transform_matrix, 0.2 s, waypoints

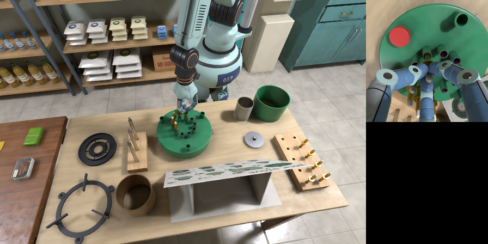R 187 -325 144, 4 0 -100, 100 -8 4, 3, tips 0 -7 146, 9 5 146, -10 5 146. Base. Camera 654 -610 766, -52 30 -80, 52 86 -1
matrix: 0.084 0.996 0.036 0.187 0.996 -0.084 -0.003 -0.325 0.000 0.036 -0.999 0.144; gripper: 0.003; thumb: 0.000 -0.007 0.146; index: 0.009 0.005 0.146; middle: -0.010 0.005 0.146
base: 0.000 0.000 0.000

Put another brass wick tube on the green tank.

matrix: 0.084 0.996 0.036 0.187 0.997 -0.083 -0.004 -0.325 -0.001 0.036 -0.999 0.144; gripper: 0.000; thumb: 0.000 -0.004 0.144; index: 0.003 0.002 0.143; middle: -0.004 0.002 0.143
